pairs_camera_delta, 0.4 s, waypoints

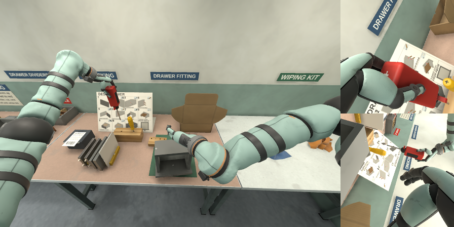R 50 81 461, 18 -9 98, -94 -32 14, 81, tips 12 -18 99, 18 97 99, 3 98 101. L -319 -107 607, 0 78 62, -53 53 -66, 27, tips 37 -19 102, 15 -62 105, 3 -55 104. Base. Camera 630, 0 -81 -59

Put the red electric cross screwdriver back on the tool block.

R: position x=+11 y=-7 z=+0 rotation rx=+11.9 ry=-9.4 rz=-18.6 grip=-1 thumb thumb_x=+0 thumb_y=+0 thumb_z=+0 index index_x=+0 index_y=+0 index_z=+0 middle middle_x=+0 middle_y=+0 middle_z=+0 | L: position x=-26 y=+73 z=+70 rotation rx=+0.2 ry=+2.9 rz=+2.4 grip=-15 thumb thumb_x=-9 thumb_y=-40 thumb_z=-19 index index_x=+1 index_y=+32 index_z=-13 middle middle_x=+1 middle_y=+9 middle_z=-4 | base forward=+0 left=+0 turn_left=+0.0
